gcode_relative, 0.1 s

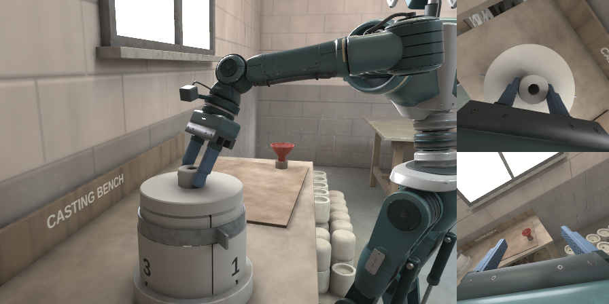R 278 -388 385, 82 52 -22, 48 -85 -20, 110. L 103 723 231, 5 46 -89, 99 -11 0, 52. Base. Camera -453 1074 434, 76 -60 -23, -62 -79 1

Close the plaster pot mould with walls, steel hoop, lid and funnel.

T2 G91 G1 X0.0 Y0.0 Z0.0 A0.0 B0.0 C0.0 S41.9
